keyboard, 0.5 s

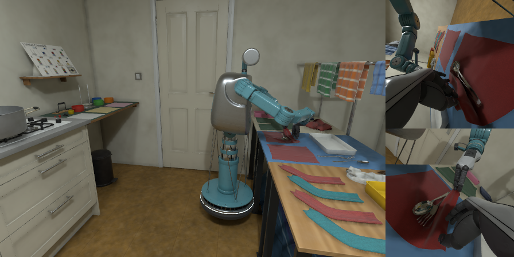R 762 503 1473, 0 100 0, 10 0 100, 35, tips 15 22 124, 21 71 126, 4 72 125. L 739 474 1614, 49 87 -9, 12 3 99, 0, tips 14 -39 125, 23 -48 125, 5 -49 125. Base. Camera 1322, 0 29 96, 100 0 0

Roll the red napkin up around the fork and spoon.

R> d5 f7 s4 q4 x1
